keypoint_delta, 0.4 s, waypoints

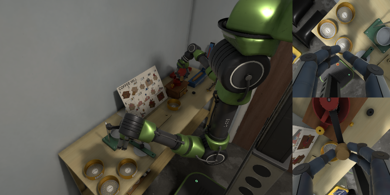R 272 745 1192, 3 100 1, 100 -3 0, 21, tips 0 -18 143, 12 19 146, -12 20 146. L -117 670 505, -29 96 6, 1 -5 100, 4, tips 0 12 146, 12 -10 147, -12 -10 146. Base. Camera 1765, 0 62 78, 100 1 0

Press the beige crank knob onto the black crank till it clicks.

R500501500505501500496501500t500499500i500500500m500500500 L500500500500500501500500501t500500500i500499500m500500500 B500500500
